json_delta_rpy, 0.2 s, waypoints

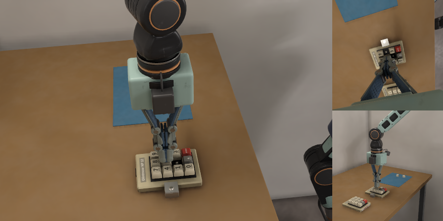R 581 183 59, 0 0 -100, -100 -2 0, 0. Base. Camera 592 695 590, -3 -76 -65, -100 7 -4

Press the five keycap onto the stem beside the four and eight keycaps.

{"arm": {"position": {"x": 0.0, "y": 0.0, "z": -1.0}}, "base": {"forward": -0.1, "left": 0.0, "turn_left": 0.0}}
